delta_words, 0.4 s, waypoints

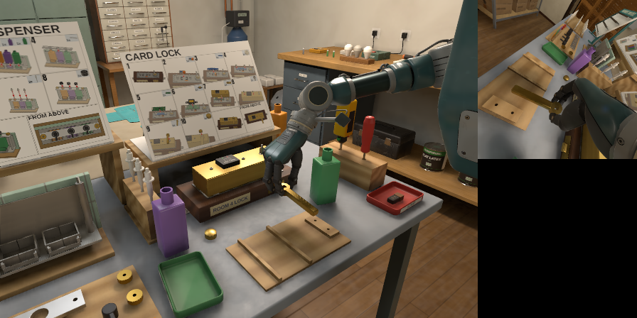R 103 406 682, 3 100 -4, -83 0 -56, 19, tips 14 30 124, 23 63 126, 6 65 125, -10 41 57, -21 40 52. Camera 1288, -1 44 90, 100 1 0

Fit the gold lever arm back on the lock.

R left 24 up 50 away 86 tipnear 4 cw 2 tipright 2 close 15t505534486i497482493m500484493r500501499l500501499
